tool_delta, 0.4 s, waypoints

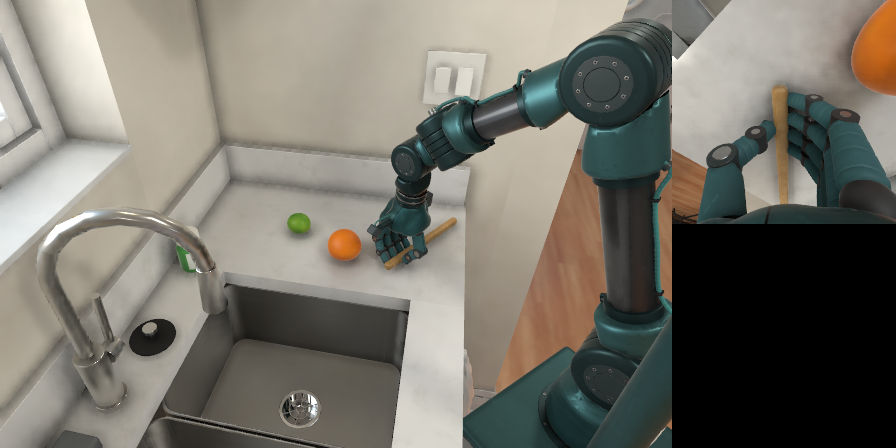R 134 707 779, -4 100 5, -67 -7 74, 10, tips 0 -18 144, 35 11 146, 12 11 146, -12 11 146, -35 11 146. Camera 1643, -1 63 78, 100 1 0

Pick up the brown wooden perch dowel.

R541518431478498521490t500522490i500491496m500491496r500491496l500490496
